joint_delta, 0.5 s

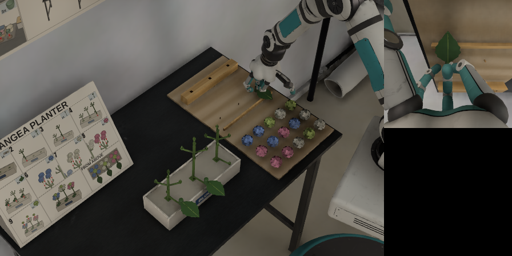R joints 29 47 101 9 20 -58, 576 -274 34, 21 -6 -98, 92 36 18, 92, tips 0 -118 127, -6 3 132, 14 20 147, 11 -16 110, -23 -7 147. Torso joints 672. Base. Camera 37 1121 1545, 32 -56 -76, -87 -49 0

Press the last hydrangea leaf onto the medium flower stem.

R500505500503494497497t500500500i499499500m498497500r500501502l503501500 B500500500
